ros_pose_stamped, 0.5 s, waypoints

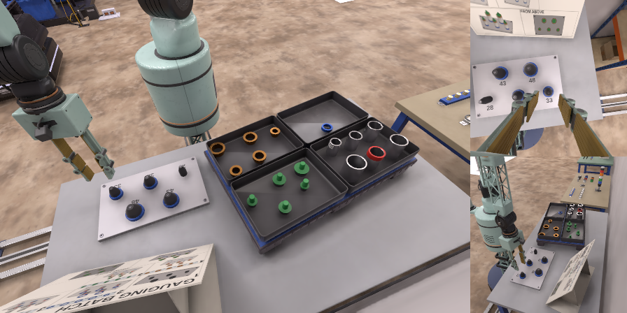R -335 -384 145, -3 -11 -99, -97 26 0, 56. Base. Camera -26 -916 666, 16 62 -77, 94 -33 -7
pose: {position: {x: -0.3351, y: -0.3841, z: 0.1451}, orientation: {x: 0.608, y: -0.792, z: 0.034, w: 0.045}}
gripper: {position: 0.0558}
base: {forward: 0.0000, left: 0.0000, turn_left: 0.000}

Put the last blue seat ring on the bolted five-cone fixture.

pose: {position: {x: -0.3351, y: -0.3841, z: 0.1651}, orientation: {x: 0.611, y: -0.790, z: 0.033, w: 0.043}}
base: {forward: -0.0007, left: 0.0000, turn_left: 0.000}
